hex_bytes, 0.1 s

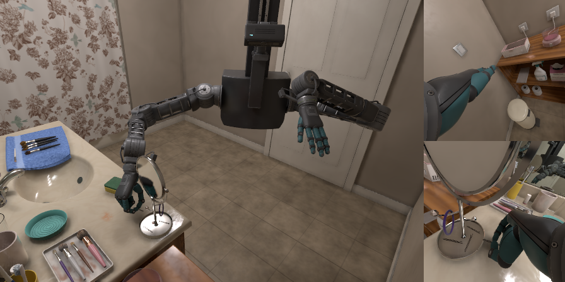R -253 657 665, 30 94 -15, -48 1 -88, 0, tips 18 37 106, 20 52 108, 6 44 67, -10 42 59. L 326 431 754, 0 99 -11, -5 11 99, 30, tips 56 -104 75, 27 -144 97, 4 -153 102, -17 -145 97. Base. Camera 690, 1 48 87, 100 -2 0

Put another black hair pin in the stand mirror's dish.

8127997FC7BB8068D5FFF800800800800800800800800800800800800800800800800800800B04800800800800800800800800800800800800800800800
